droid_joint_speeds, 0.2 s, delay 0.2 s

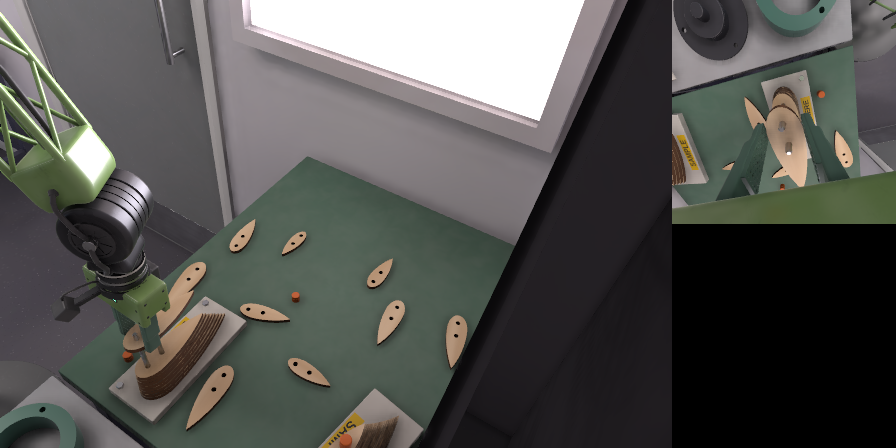R joints 17 25 130 -8 27 120, 599 -177 151, -5 -5 -100, -78 63 0, 43. Torso joints 605. Camera 816 -636 827, 11 71 -70, 99 -11 4

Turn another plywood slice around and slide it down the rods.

[-0.24, 0.20, -0.10, -0.72, 0.52, 0.84, 0.62, 0.000]
